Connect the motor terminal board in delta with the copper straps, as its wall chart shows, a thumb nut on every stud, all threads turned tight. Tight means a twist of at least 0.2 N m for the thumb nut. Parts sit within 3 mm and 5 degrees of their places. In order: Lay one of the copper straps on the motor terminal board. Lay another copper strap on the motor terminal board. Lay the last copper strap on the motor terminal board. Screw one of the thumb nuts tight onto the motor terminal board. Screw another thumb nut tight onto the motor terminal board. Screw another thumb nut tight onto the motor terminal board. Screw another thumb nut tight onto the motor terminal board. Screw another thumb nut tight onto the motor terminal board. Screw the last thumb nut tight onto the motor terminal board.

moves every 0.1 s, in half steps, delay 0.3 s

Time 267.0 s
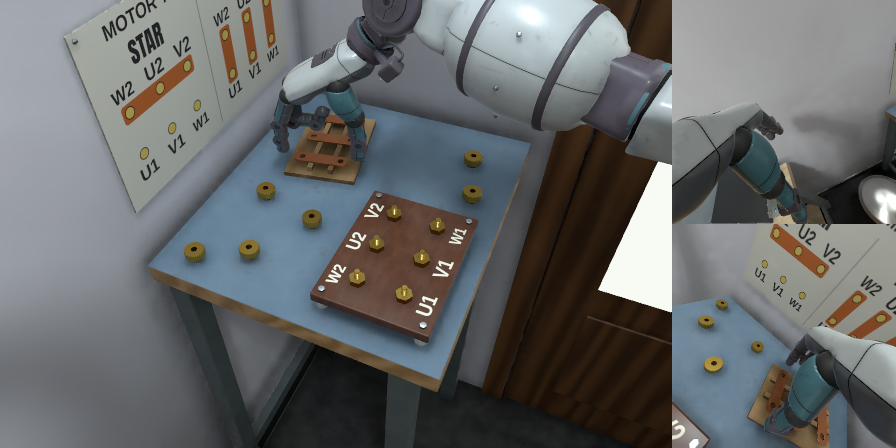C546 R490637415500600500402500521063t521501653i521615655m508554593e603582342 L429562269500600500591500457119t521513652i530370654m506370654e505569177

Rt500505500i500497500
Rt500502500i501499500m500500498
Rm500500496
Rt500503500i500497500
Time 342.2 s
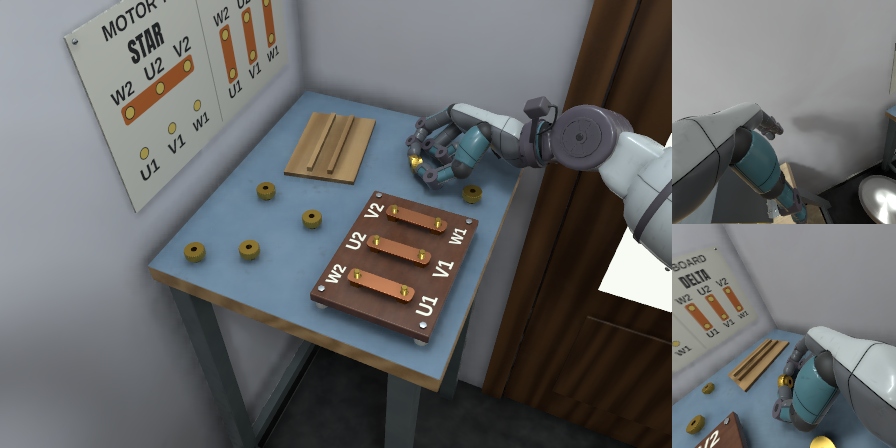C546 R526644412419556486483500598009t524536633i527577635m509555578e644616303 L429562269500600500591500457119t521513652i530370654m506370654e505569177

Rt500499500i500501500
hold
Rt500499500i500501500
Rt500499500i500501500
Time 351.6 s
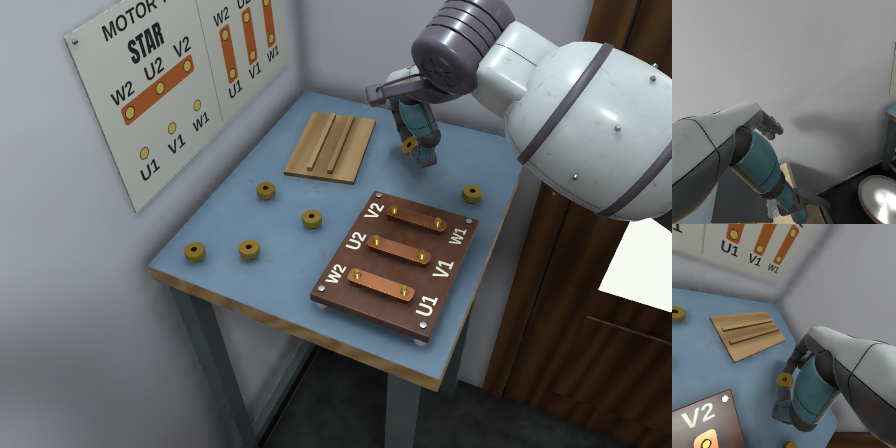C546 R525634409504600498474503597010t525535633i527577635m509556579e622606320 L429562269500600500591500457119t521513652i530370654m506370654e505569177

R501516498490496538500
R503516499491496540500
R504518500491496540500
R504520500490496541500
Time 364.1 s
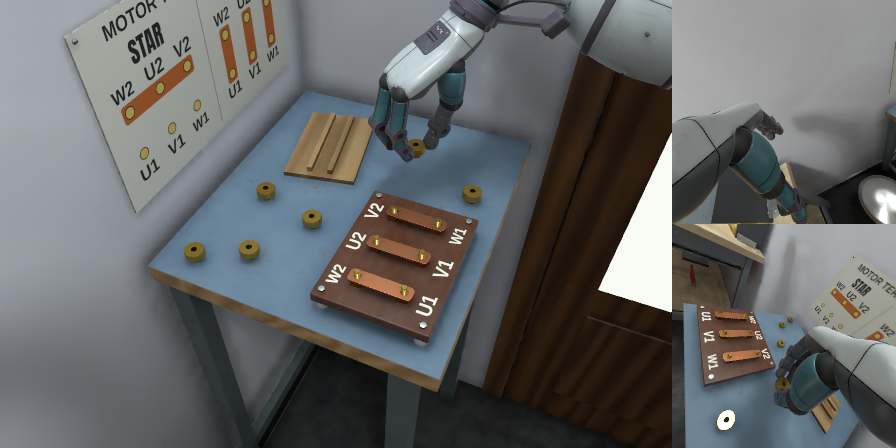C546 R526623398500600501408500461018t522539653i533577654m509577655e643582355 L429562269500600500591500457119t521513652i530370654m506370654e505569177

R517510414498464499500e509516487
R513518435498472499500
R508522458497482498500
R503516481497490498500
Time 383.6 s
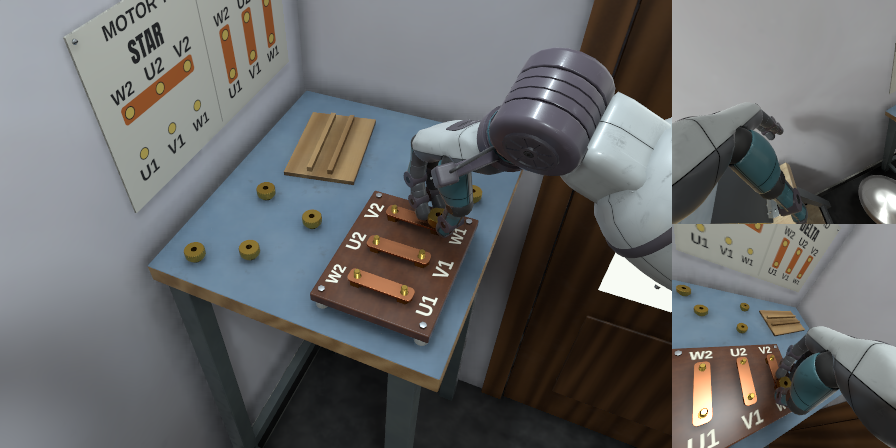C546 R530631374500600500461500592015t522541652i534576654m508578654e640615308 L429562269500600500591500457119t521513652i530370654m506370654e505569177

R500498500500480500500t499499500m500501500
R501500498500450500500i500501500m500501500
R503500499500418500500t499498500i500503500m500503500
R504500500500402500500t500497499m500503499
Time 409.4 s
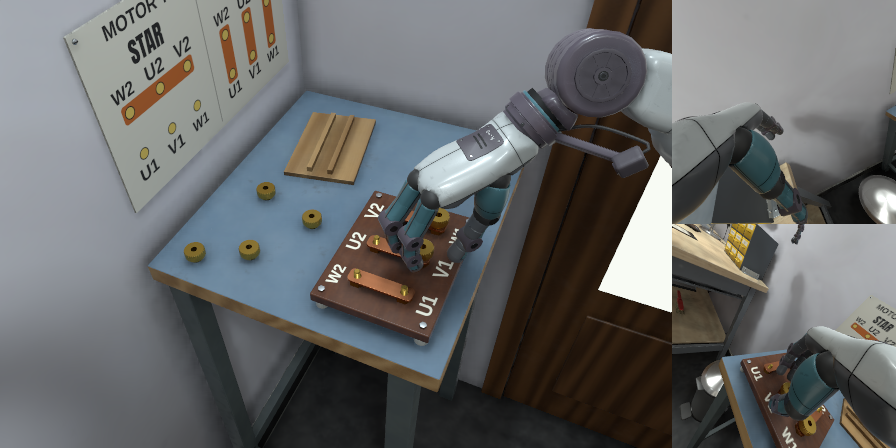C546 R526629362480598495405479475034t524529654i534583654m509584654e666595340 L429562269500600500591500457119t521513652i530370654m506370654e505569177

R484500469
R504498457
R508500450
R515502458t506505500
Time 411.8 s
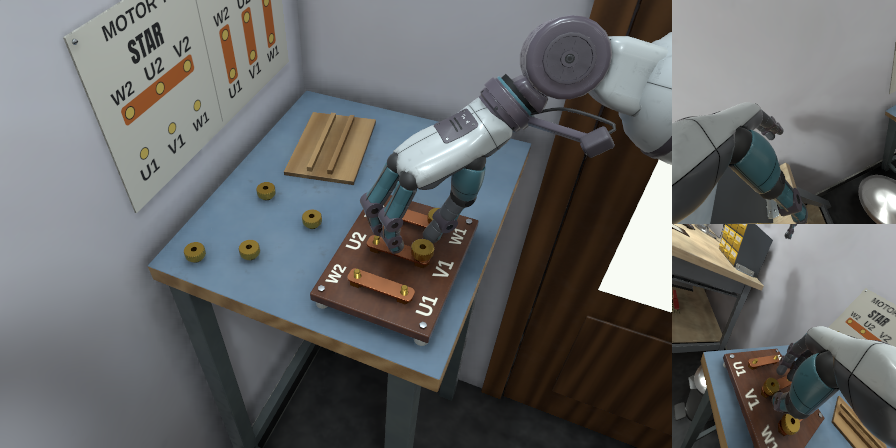C546 R521629364480598494405480475033t519531653i534583654m509584654e661594342 L429562269500600500591500457119t521513652i530370654m506370654e505569177

R532502480t505508499
R534502522
R512500560t500501500
R482500565
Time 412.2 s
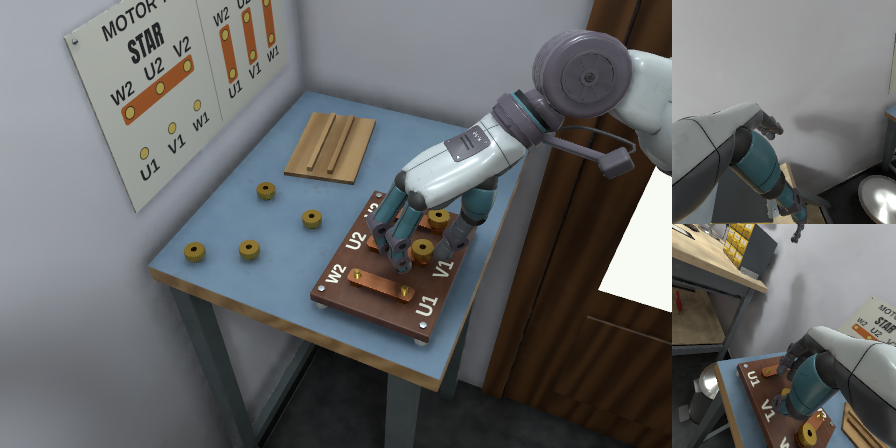C546 R524629357480598495405479475031t522532653i534583654m509584654e666596339 L429562269500600500591500457119t521513652i530370654m506370654e505569177

R463502531t499499500
R465502492
R486498470
R504496457
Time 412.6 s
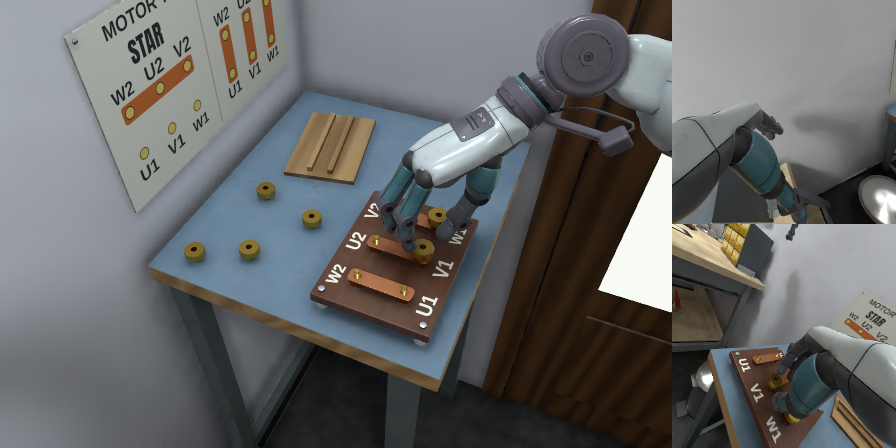C546 R523629366480598494406479475030t522533653i534583654m509584654e662594342 L429562269500600500591500457119t521513652i530370654m506370654e505569177

R508500450
R513500458t505504500
R531502482t505507500
R534500522
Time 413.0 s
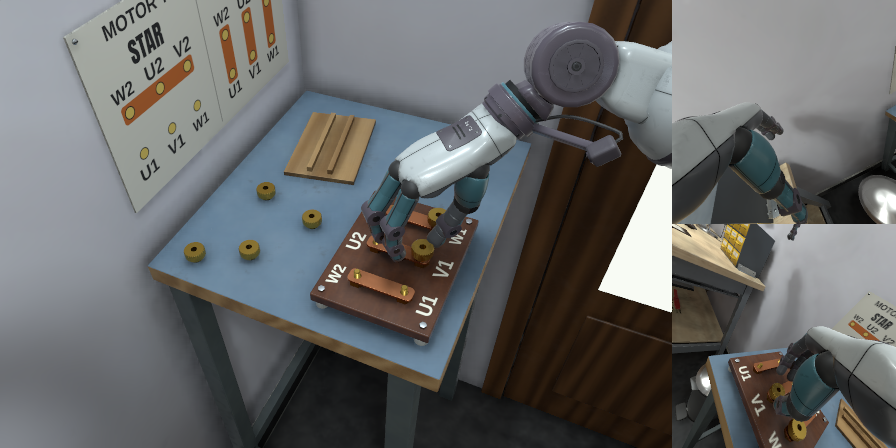C546 R522629360480598495405480475037t518527653i534583654m509584654e663595340 L429562269500600500590500457119t521513652i530370654m506370654e505569177

R514502559t500501500e500490514
R483500563
R462502530t499499500
R462500492
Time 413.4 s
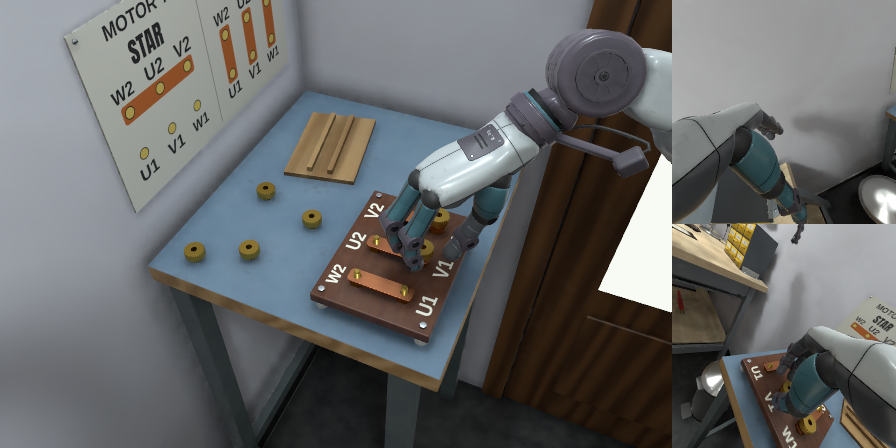C546 R526629362480598495405479475030t522533653i534583654m509584654e667594341 L429562269500600500591500458119t521513652i530370654m506370654e505569177

R486498470
R505498458
R508500450
R507500459t506504499
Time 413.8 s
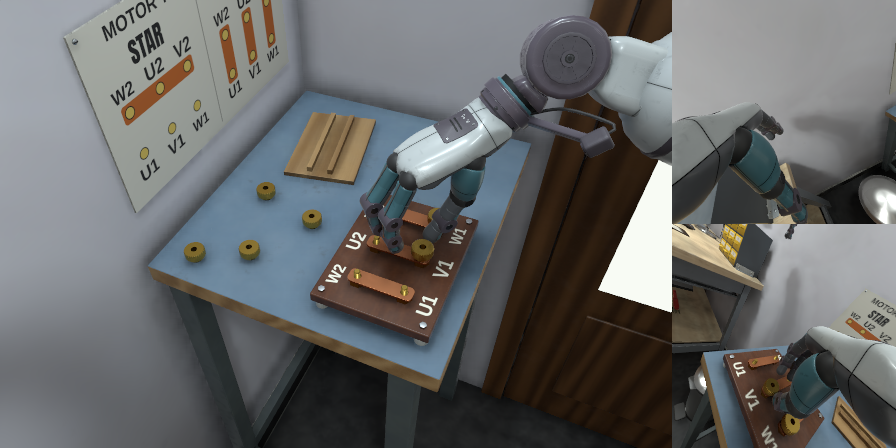C546 R521629364480598494405479475032t519531653i534583654m509584654e661595342 L429562269500600500591500458119t521513652i530370654m506370654e505569177

R516500486t506507499
R516502512500496496500t503506499
R505506525504488483500t500502500
R494506525507482474500t499500500
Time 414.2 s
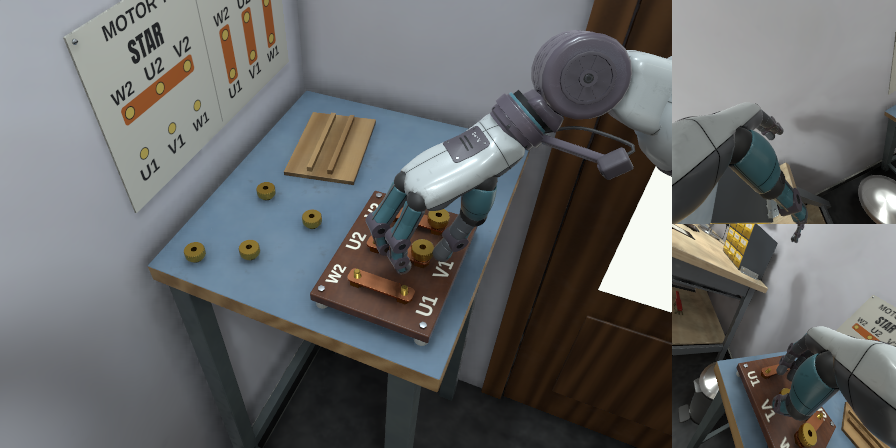C546 R523629357480598495405479475032t522532653i534583654m509584654e664596340 L429562269500600500591500457119t521513652i530370654m506370654e505569177

R493506515511478471500
R499508502510462478500t499501500i499497500m500497500
R500504500505436489500t499505500i499494500m500494500
R501498503502434497500t499508500i500491500m500491500
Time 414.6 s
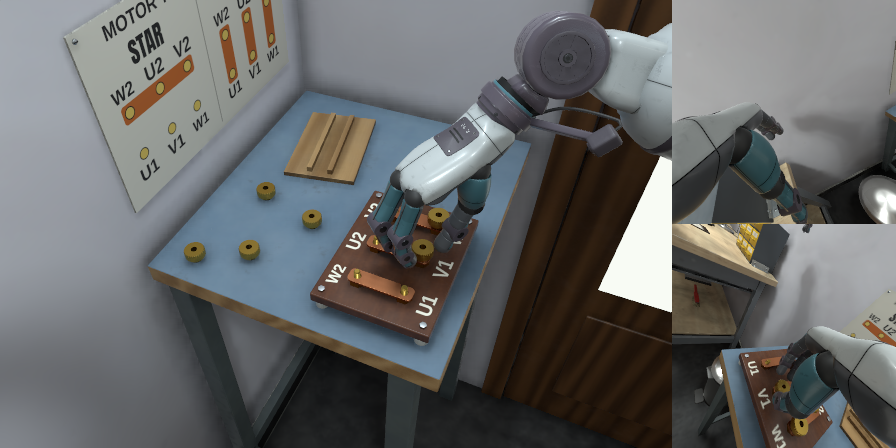C546 R524630362495600498407494464030t522533653i534583654m509584654e657590347 L429562269500600500591500458119t521513652i530370654m506370654e505569177

R501498503500460500500t500510500i500491500m500490500
Rt501505498i499499499m500498498
Rt502518493i498494496m500493495
Rt503529487i498488494m499487492
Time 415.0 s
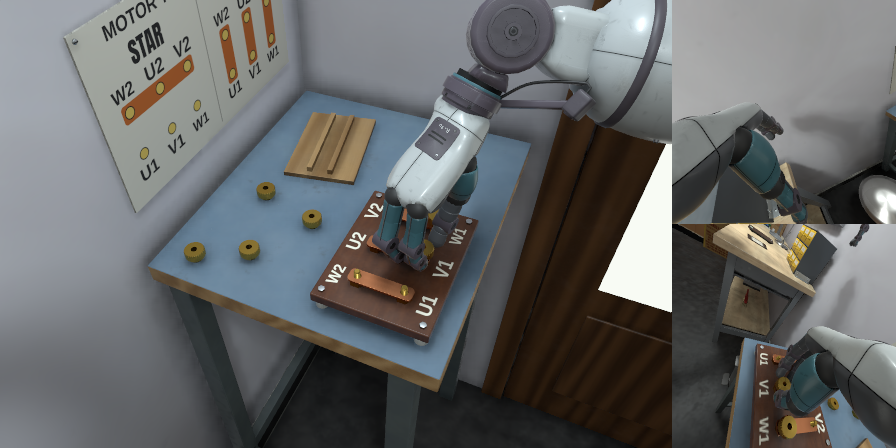C546 R524631362499600500427500432019t521538653i534576655m509578655e648584353 L429562269500600500591500458119t521513652i530370654m506370654e505569177

Rt503528489i498486495
Rt503528490i498485496m499484494
R498498499500506500500t502524491i498487496m500486494
R499498497500528500500t501518494i498491497m500489496e520514487
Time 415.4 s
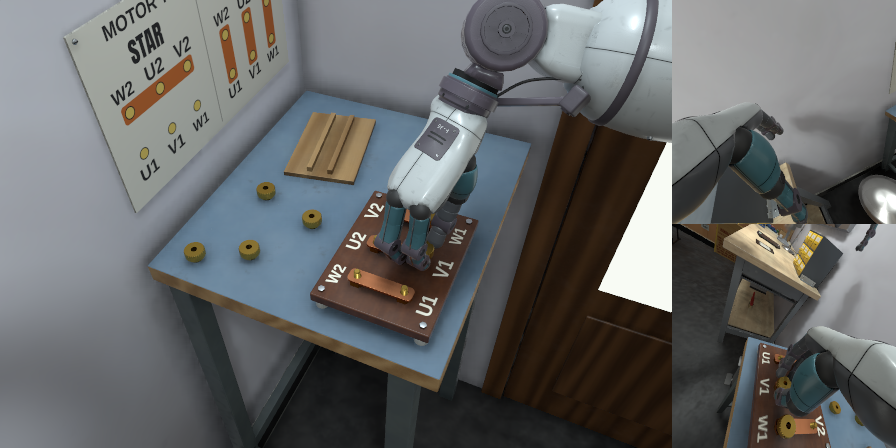C546 R524631362500600500427500432016t522541651i534577653m508579653e647584353 L429562269500600500590500457119t521513652i530370654m506370654e505569177

R499498497500552500500t501519494
R499498497500566500500t502521493i498491497
R498498499499570502500t504525491i498490497m499487495
R498498499501570503500t504520494i499492498m500489496
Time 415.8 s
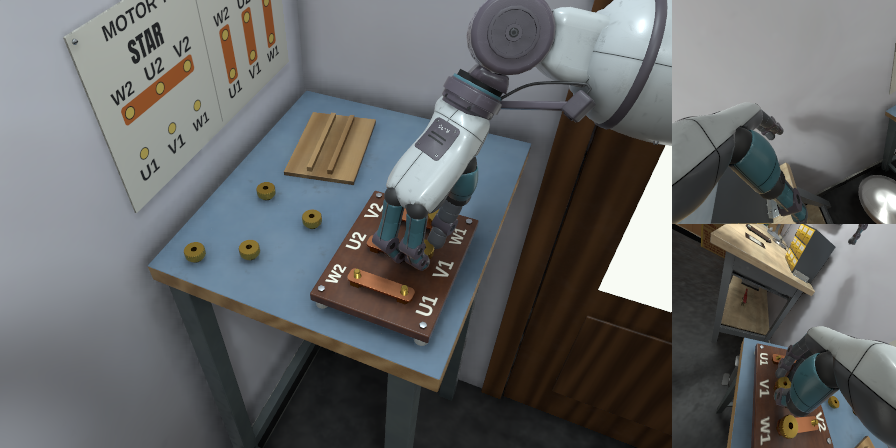C546 R524631361500600500416500446016t521540652i533575653m509578654e651587351 L429562269500600500590500457119t521513652i530370654m506370654e505569177

R497498498502570501500e526540452
R497498498502568501500t504523492i498491497m500487495
R498500499500570500500t505526490i498490496m499485493
R497500501502570501500t507530488i498490496m499484493
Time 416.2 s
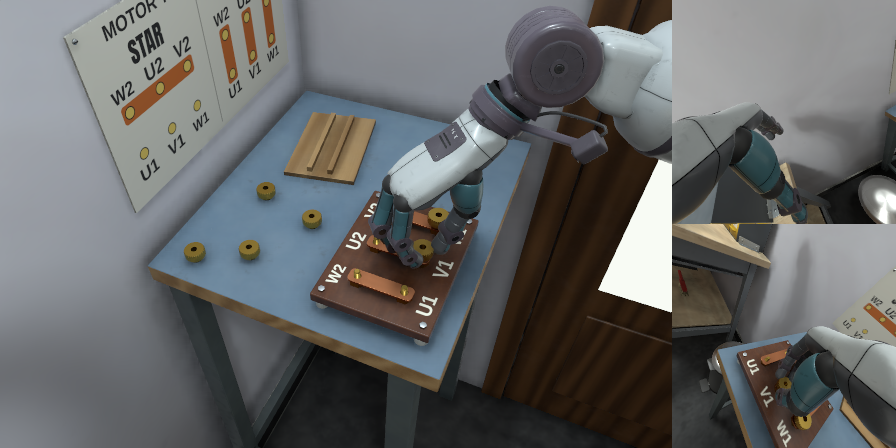C546 R524631361500600499400500492016t520540652i534574654m509579654e659593344 L429562269500600500591500457119t521513652i530370654m506370654e505569177

R497498501502568501500
R499498502502552501500t509532488i497489496m499481492
R498498503501536498500t511531488
R498498503501526498500
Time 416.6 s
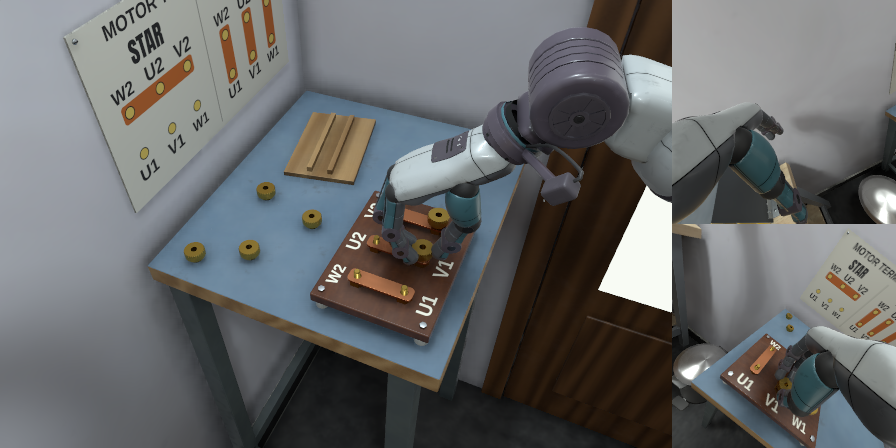C546 R524631360499600499408500538015t516541652i534572653m509579654e658602332 L429562269500600500591500457119t521513652i530370654m506370654e505569177

R500502500500490500500t514532488
hold
hold
hold
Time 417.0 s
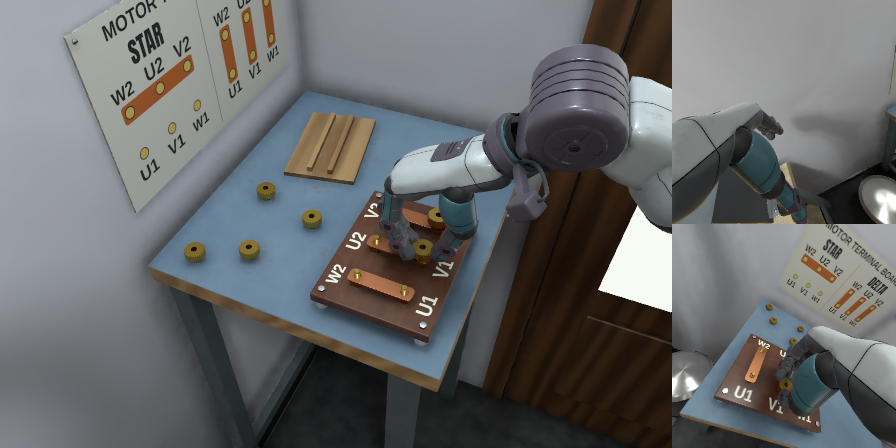C546 R524631361499600499414500551015t515540652i534573653m510579654e656605327 L429562269500600500590500457119t521513652i530370654m506370654e505569177

hold
R500500500501492498500t514532488
R500500500501482498500t511525492i498491497m498485494
R500500500501480498500t503509498i499497499m499495498
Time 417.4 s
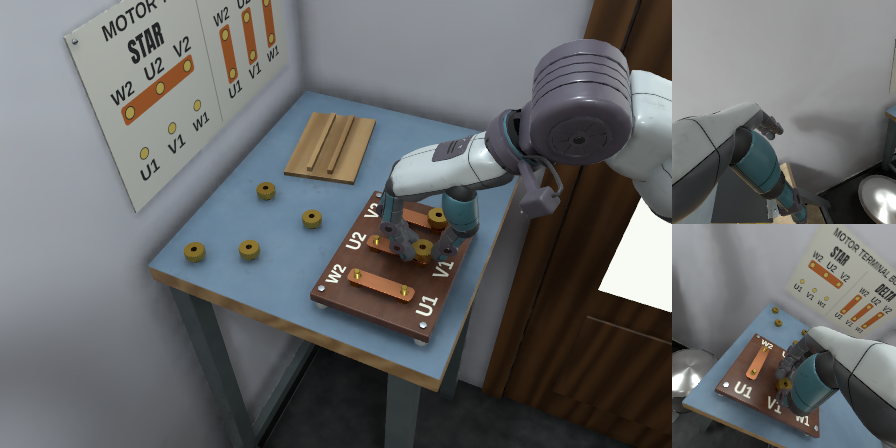C546 R524631361499600499411500546015t517540652i534573653m510579654e657604329 L429562269500600500591500457119t521513652i530370654m506370654e505569177

R500500500500484500500t499500500i500499500m500501500
R501500498500490500500t499500500i500500499m501501500
R500498500500494500500t499500500i500501500m501501500
R494482501t500500499m500501500
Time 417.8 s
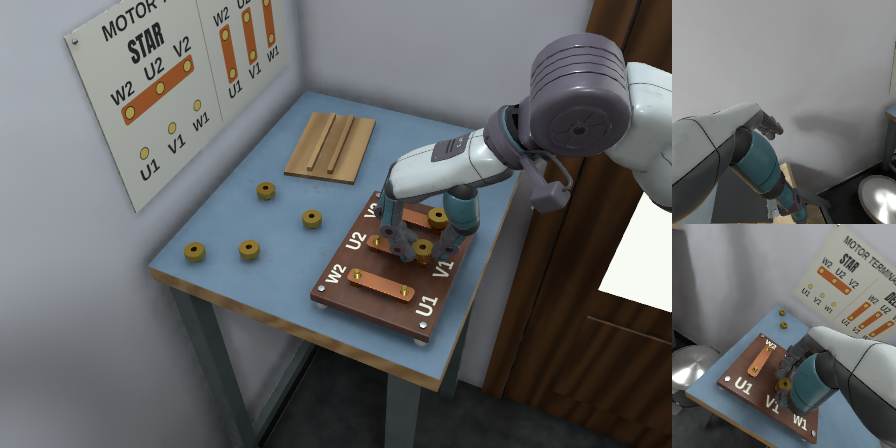C546 R524631361500600500406500535018t518539653i534575654m509579654e658601333 L429562269500600500591500457119t521513652i530370654m506370654e505569177

R485464502500504500500t500498499i500502500m500503500
R462456504500516500500t501493499i500507500m500506499
R436466507498528499500t503492501i500508501m500505500
R418480509498536499500t503495501i500507501m499502500
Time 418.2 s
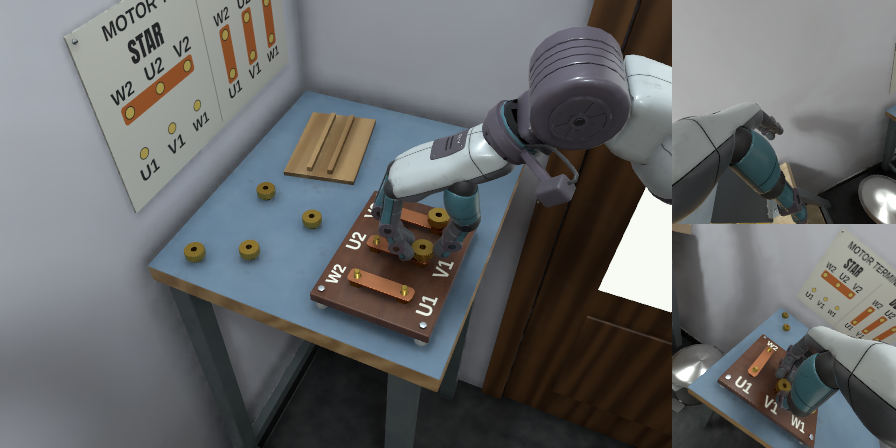C546 R523627361500600500406500533021t517537652i534576654m510581655e656600335 L429562269500600500591500457119t521513652i530370654m506370654e505569177

R410492511500538500500t503498501
R410498511503538499500
R410498511503538499500
R410498511502538501500
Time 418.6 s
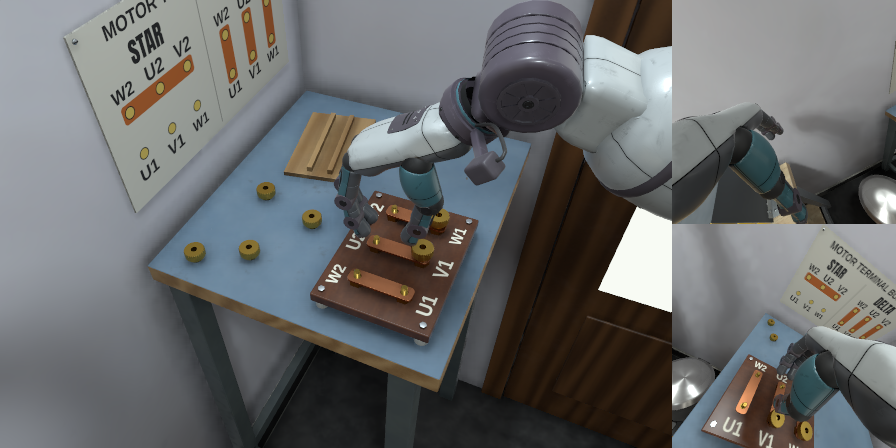C546 R508623363500600499415501553035t520530653i534585655m509586654e638602331 L429562269500600500591500458119t521513652i530370654m506370654e505569177

R410500511502538501500
R410502511503538499500
R409500513503538499500
R409500513503538499500
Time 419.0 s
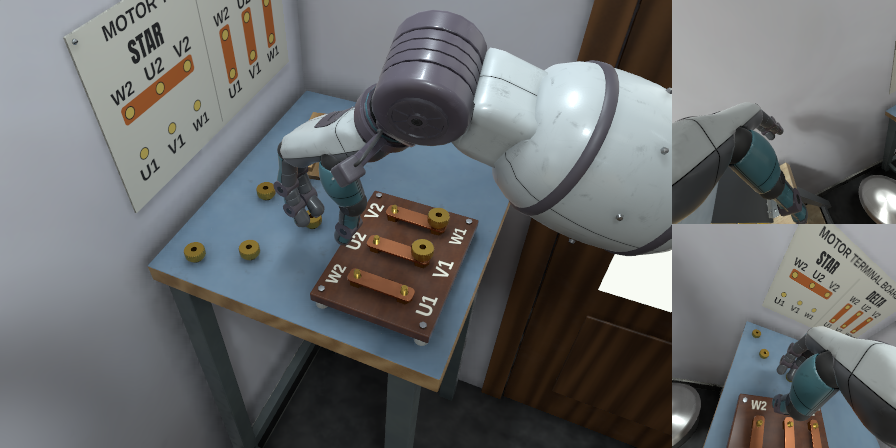C546 R490623365500600498432501574035t521530653i534585655m509586654e615601324 L429562269500600500591500457119t521513652i530370654m506370654e505569177

R410500511502538501500e397450486
R408500510503538502500e405434508
R410504514504538500500e407422516
R416516513503538499500e402422497
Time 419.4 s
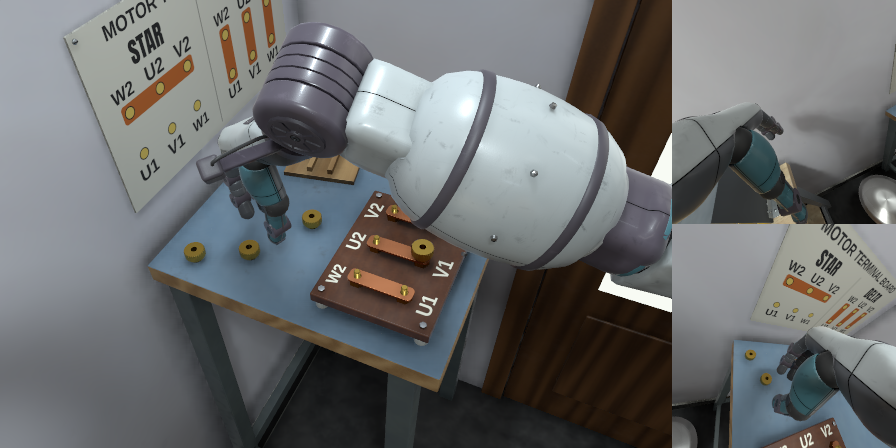C546 R471623367501600498454502589035t521530653i534585655m509586654e593594318 L429562269500600500591500457119t521513652i530370654m506370654e505569177

R428528513502536501500e405428475
R451536506502524501500e433452471
R475534503502514501500e464474479
R494528501e489494491
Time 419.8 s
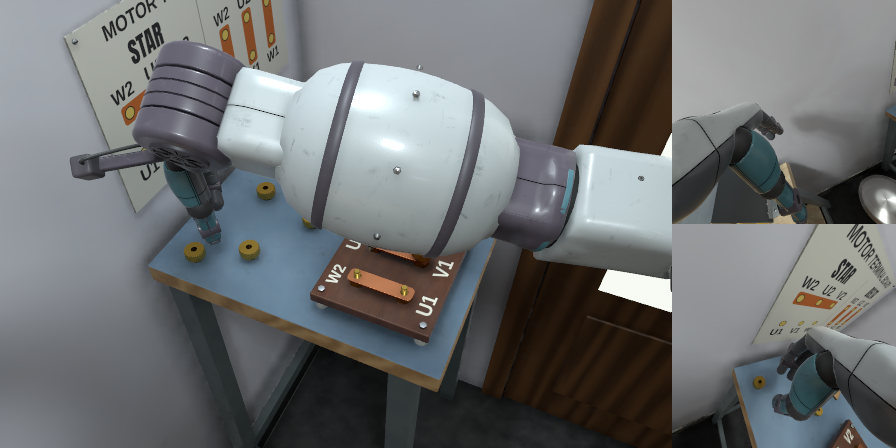C546 R455626370501600499478501598035t521530653i534585655m509586654e573578318 L429562269500600500591500457119t521513652i530370654m506370654e505569177

hold
hold
hold
hold
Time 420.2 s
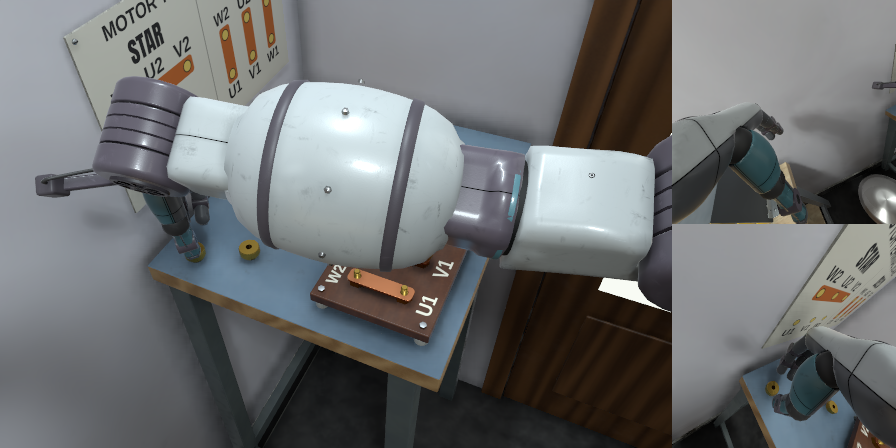C546 R451631370501600499485501599035t521530653i534585655m509586654e568574315 L429562269500600500591500457119t521513652i530370654m506370654e505569177

hold
hold
R500498500
hold
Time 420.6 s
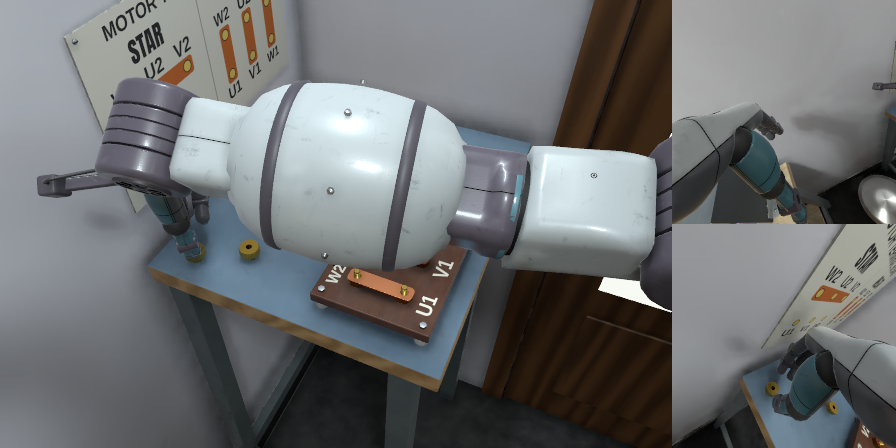C546 R451631370500600500484500599035t521530653i534585655m509586654e568575315 L429562269500600500591500457119t521513652i530370654m506370654e505569177

hold
hold
hold
hold
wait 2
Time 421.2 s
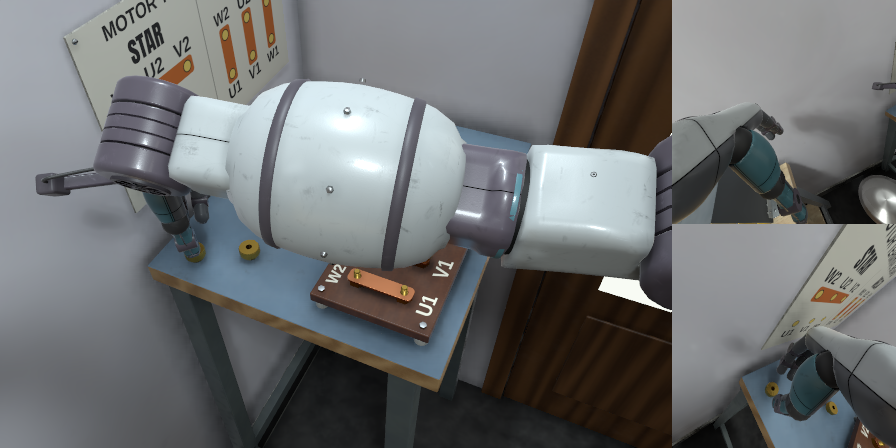C546 R451630370500600500484500599035t521530653i534585655m509586654e568575315 L429562269500600500591500457119t521513652i530370654m506370654e505569177

hold
R500502500
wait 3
R497510501
R493522500
R492534502
R494538501
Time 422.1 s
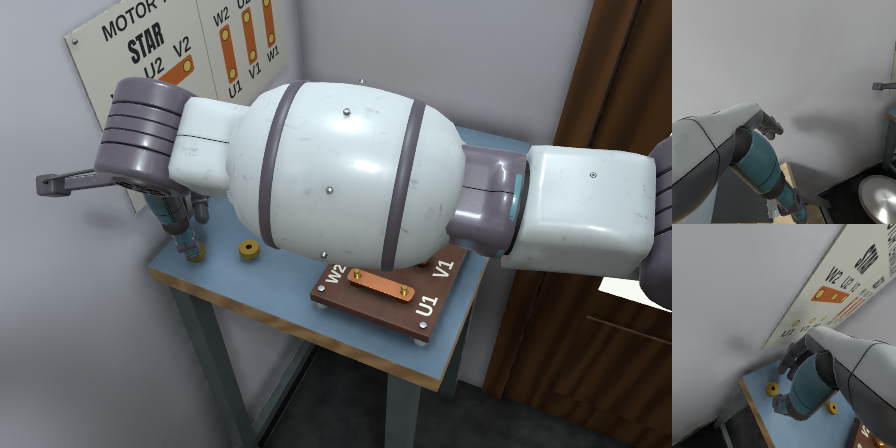C546 R451631370500600500484500599035t521530653i534585655m509586654e568574315 L429562269500600500591500457119t521513652i530370654m506370654e505569177

R497532501
R498522499t500502500i500498500m500498500
R500510500t500505500i500495500m500495500
R500508500t500509500i500492500m500492500
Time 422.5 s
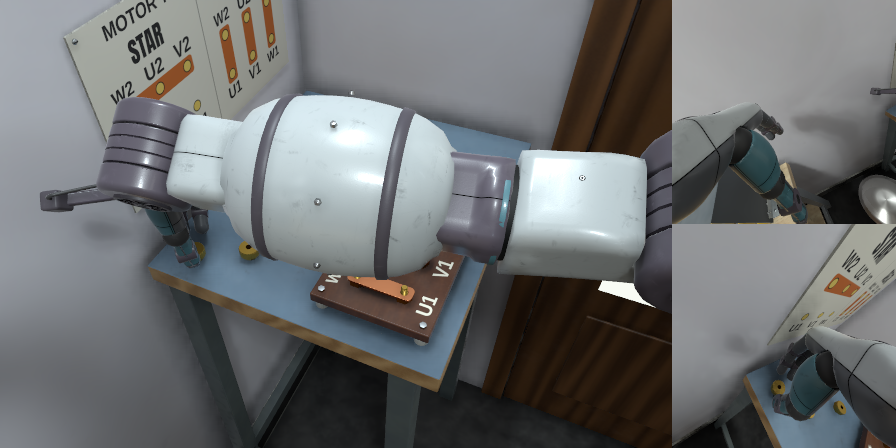C546 R450638370501600499484501599035t521530653i534585655m509586654e566573314 L429562269500600500591500457119t521513652i530370654m506370654e505569177

Rt500510500i500495500m500490500
Rt500503500i500495500m500495500
R500500500t500499500i500499500m500499500
Rt501505498i499497499m500498498
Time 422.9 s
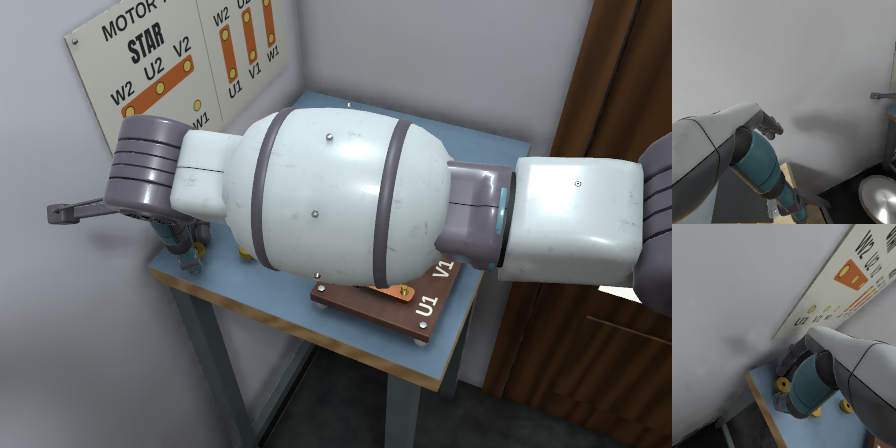C546 R450640370500600500484500599022t521536653i534579655m509579655e565573313 L429562269500600500591500457119t521513652i530370654m506370654e505569177

Rt501511497i499496499m500495498
Ri499496499m500496498
Ri499495499m500495498
R500488500
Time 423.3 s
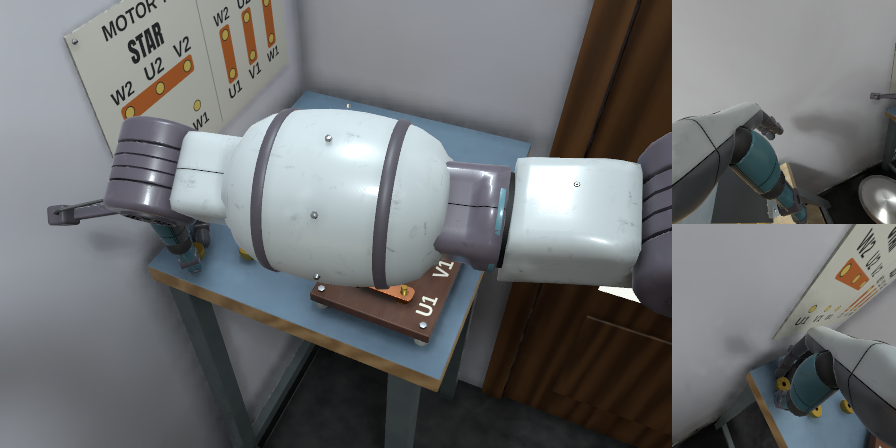C546 R450640370500600500484500599020t521537653i534577655m509577654e566573313 L429562269500600500591500457119t521513652i530370654m506370654e505569177

R500468500
R500446500500492500500
R504432498500476500500
R517436496500456500500m499495498
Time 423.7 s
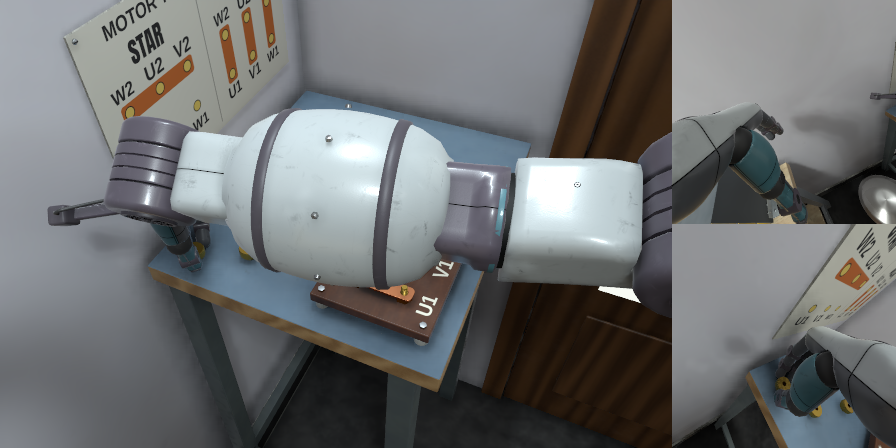C546 R450638370500600500484500599018t521538653i534577655m509577654e566573314 L429562269500600500591500457119t521513652i530370654m506370654e505569177

R531450492500440500500t501511497i499495498
R543468489500432500500t501513497i499494498m499494498e595548556
R549480486500428500500e598540558
R553490484498428499500e595530559
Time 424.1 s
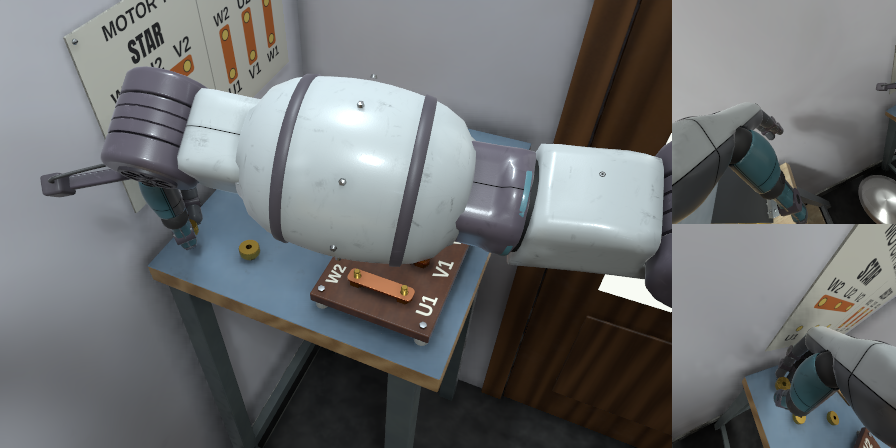C546 R452626369500600500464500593018t521538653i534577655m509577654e577580320 L429562269500600500591500457119t521513652i530370654m506370654e505569177

R554498482497428501500e590522555
R554502482496428500500e586510555
R554500482496428500500
R556498483497428501500
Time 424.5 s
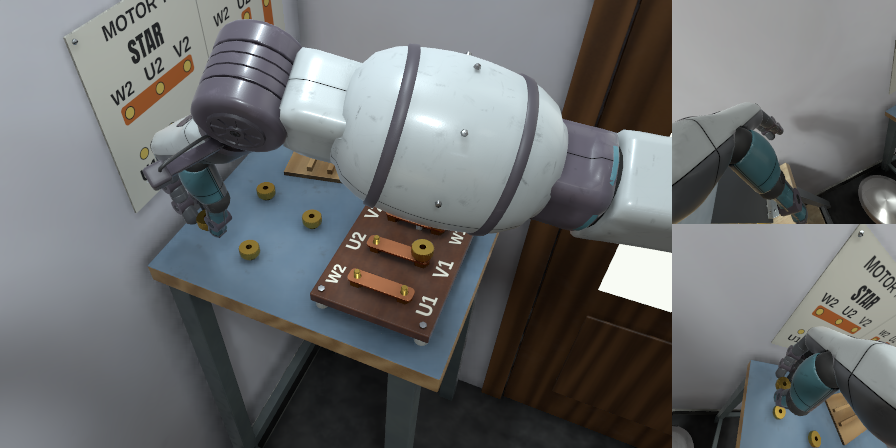C546 R461622366501600501424499565018t521539653i534577655m508577654e596587331 L429562269500600500590500457119t521513652i530370654m506370654e505569177

R556502483497428501500
R556502483496430500500
R553500484496430500500
R554502482497428498500
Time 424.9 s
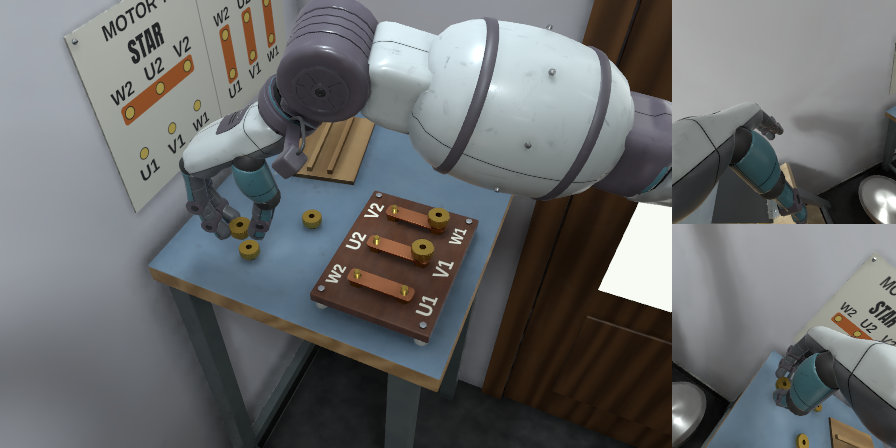C546 R472622363500600502402500520018t521539653i534577655m508577654e610586342 L429562269500600500591500457119t521513652i530370654m506370654e505569177

R553502484497428498500
R555502485497428498500
R555502485497428498500
R565500480497444498500
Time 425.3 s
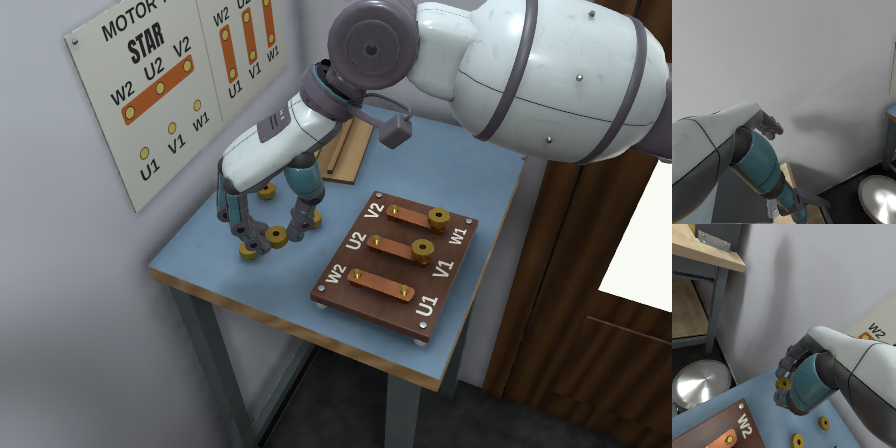C546 R483622359500600501404500471018t521539653i534577655m508577654e617582349 L429562269500600500591500457119t521513652i530370654m506370654e505569177

R584500473497470498500
R601504468498490499500
R608506465
R590510470
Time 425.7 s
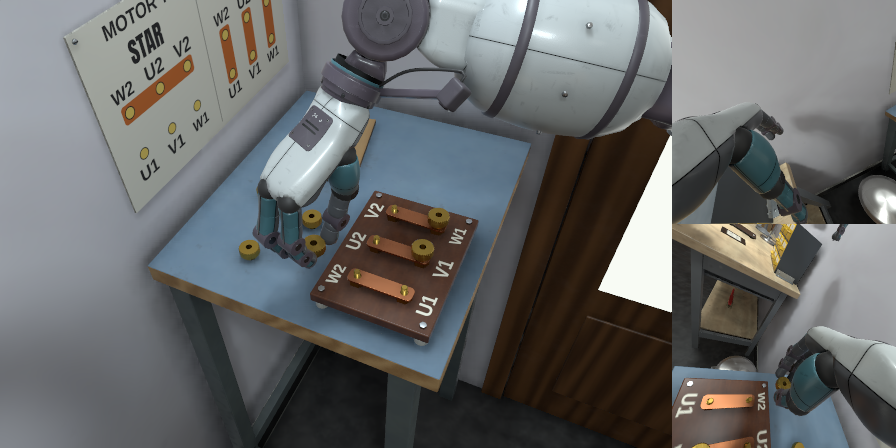C546 R495622355499600501425500434017t521539653i534577655m508577654e623580353 L429562269500600500591500457119t521513652i530370654m506370654e505569177

R563520479497500498500
R533522490
R512514496
Rt500508498i499496499m500495498
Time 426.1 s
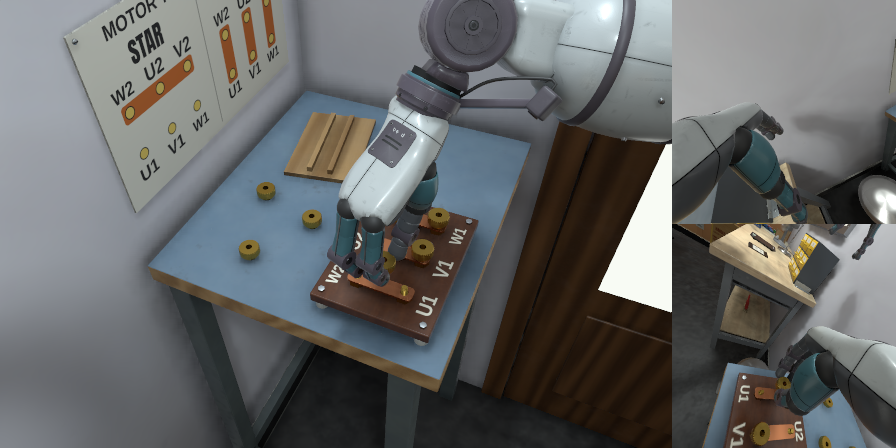C546 R515623349499600501427500432017t521539653i534577655m508577654e642583354 L429562269500600500590500457119t521513652i530370654m506370654e505569177

hold
hold
hold
hold
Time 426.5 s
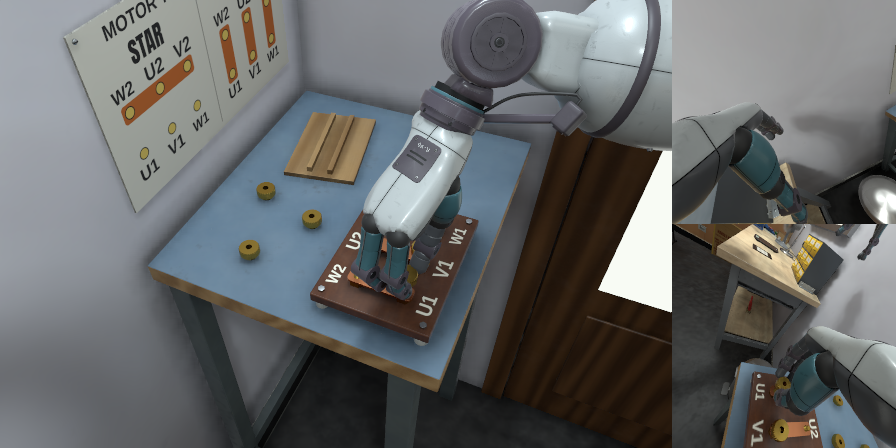C546 R517626348500600500427499432018t521539653i534577655m508577654e644583354 L429562269500600500591500457119t521513652i530370654m506370654e505569177

hold
hold
hold
R499508502
